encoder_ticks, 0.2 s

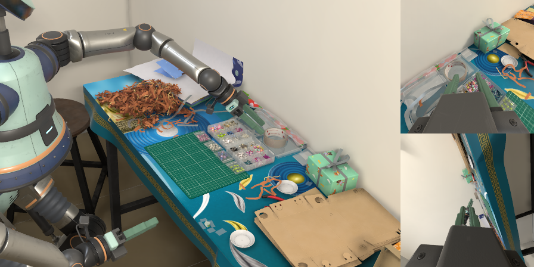R joints 80 60 -125 95 -120 -44 -46, 511 -174 832, 59 81 1, -40 30 -87, 9. L joints 90 44 -102 73 54 -44 57, 700 336 852, 74 11 -66, 14 -99 0, 40. Torso joints 235. Camera 868 -1152 1808, -20 81 -56, 96 27 4
2961,2734,630,3133,684,1547,1519,9,3071,2553,888,2874,2659,1553,2694,40,235

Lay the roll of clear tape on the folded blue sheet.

2961,2735,630,3133,684,1547,1519,10,3037,2486,898,2731,2710,1607,2618,40,235
